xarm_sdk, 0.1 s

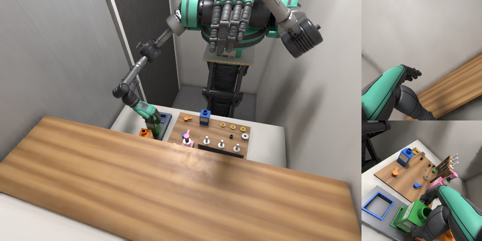R 481 -315 131, 2 0 -100, 1 100 0, 47, tips 16 12 124, 24 75 125, 6 74 125, -10 42 56, -22 42 51. L 582 2 624, 50 0 -87, -87 0 -50, 96, tips 15 12 123, 21 -106 124, 4 -106 125, -13 -107 122, -28 -104 102. Base. Camera 980 46 855, -57 -23 -78, -28 96 -8
right.set_servo_cartesian([481.3, -314.9, 131.1, -179.9, 0.9, 179.7])
right.set_gripper_position(420)
right.move_thumb(15.5, 11.9, 124.2)
right.move_index(23.6, 74.7, 125.3)
right.move_middle(5.9, 73.9, 124.9)
right.move_ring(-9.8, 42.5, 55.8)
right.move_little(-22.0, 41.6, 50.9)
left.set_servo_cartesian([582.3, 1.5, 624.3, -150.3, 0.0, -89.8])
left.set_gripper_position(850)
left.move_thumb(15.1, 12.0, 123.1)
left.move_index(21.1, -105.6, 124.2)
left.move_middle(4.0, -106.2, 125.3)
left.move_ring(-12.5, -106.9, 121.5)
left.move_little(-28.1, -104.4, 102.2)
base.move(0.0, 0.0, 0.0)

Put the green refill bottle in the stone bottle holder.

right.set_servo_cartesian([480.5, -314.7, 124.7, -179.9, 1.0, 179.7])
right.set_gripper_position(289)
right.move_thumb(15.3, 25.0, 122.7)
right.move_index(23.1, 69.6, 124.5)
right.move_middle(5.6, 66.5, 122.5)
right.move_ring(-9.9, 42.3, 55.8)
right.move_little(-21.7, 41.7, 50.9)
left.set_servo_cartesian([582.3, 1.6, 624.3, -150.3, 0.0, -89.8])
